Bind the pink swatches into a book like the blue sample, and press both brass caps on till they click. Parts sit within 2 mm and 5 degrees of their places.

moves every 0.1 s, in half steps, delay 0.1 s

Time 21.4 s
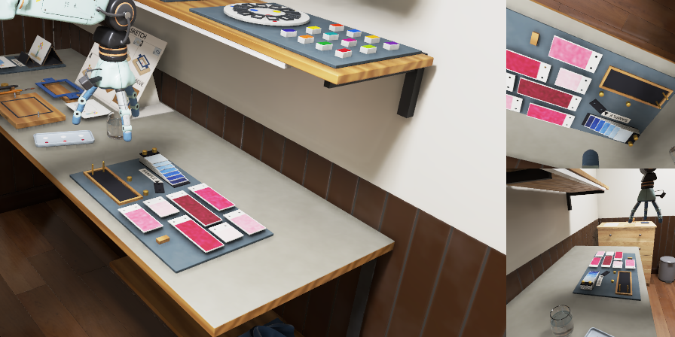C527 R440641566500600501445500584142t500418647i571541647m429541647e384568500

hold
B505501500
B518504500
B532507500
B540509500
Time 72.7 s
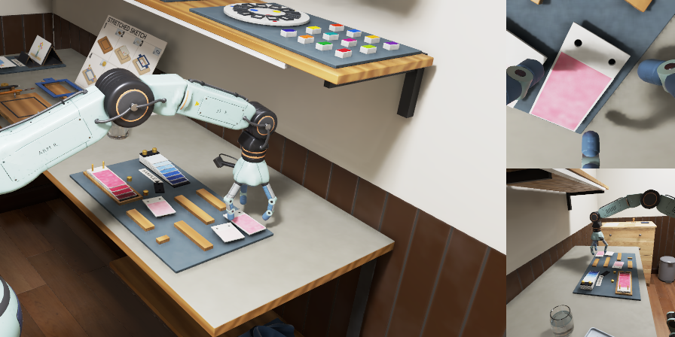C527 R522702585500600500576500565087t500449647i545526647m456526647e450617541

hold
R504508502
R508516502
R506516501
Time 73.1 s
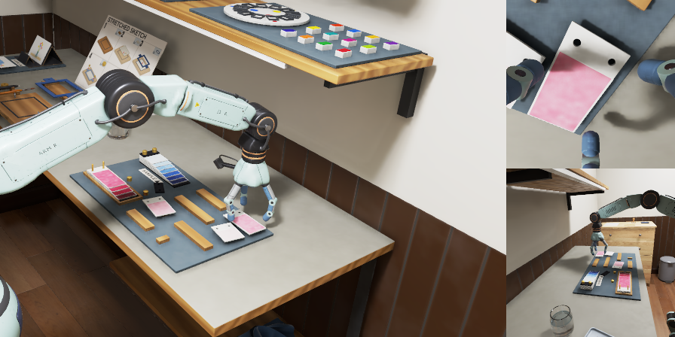C527 R522704585500600500576500565087t500449647i545526647m456526647e450617541

R502512501
hold
hold
R495500496
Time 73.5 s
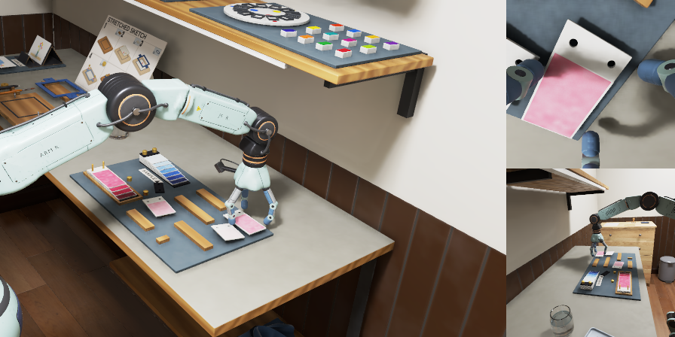C527 R523706585500600500576500565087t500449647i545526647m456526647e451619541

R491500491
R492500494
hold
R503504504
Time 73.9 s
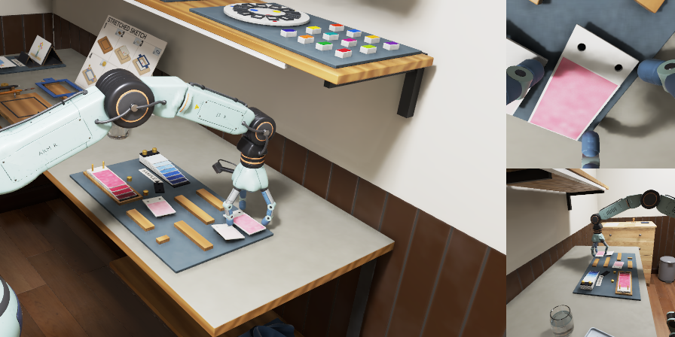C527 R521706584500600500576500565087t500449647i545526647m456526647e450617541

R506508505
R505510503
R502508501
R500506500
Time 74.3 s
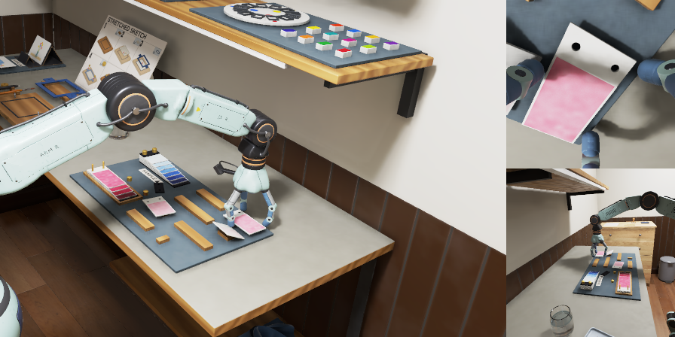C527 R522707585500600500576500565087t500449647i545526647m456526647e451619541

hold
hold
hold
hold
Rt500508500i494497500m505497500
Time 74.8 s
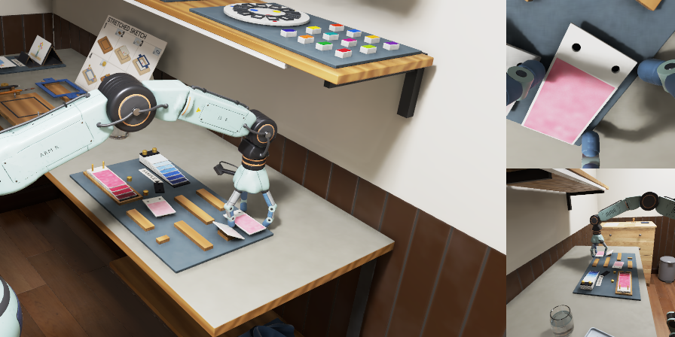C527 R522708585500600500576500565086t500450647i545526647m456526647e451619541

Rt500512500
hold
Ri497497499m503498499
Rt500506499i496494499m505495499
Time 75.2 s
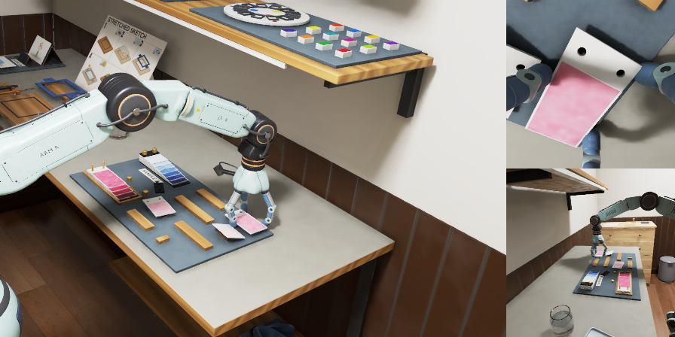C527 R522708585500600500576500565077t500457647i540525647m459525647e451619541

Ri495492498m507493499
Ri494490498m507491499
Ri494489498m507490499
Ri494490499m506489499
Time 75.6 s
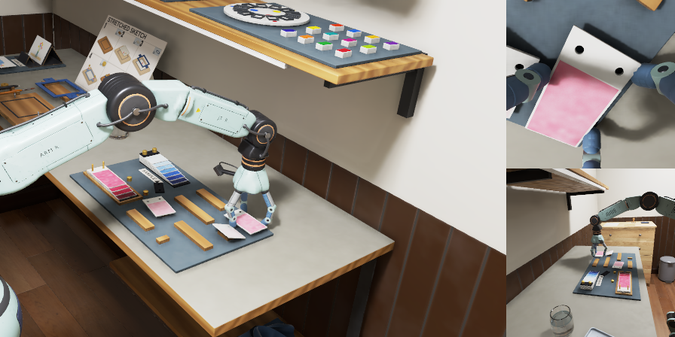C527 R522708585500600500576500565073t500455647i538522646m462523646e451619541

hold
hold
hold
hold
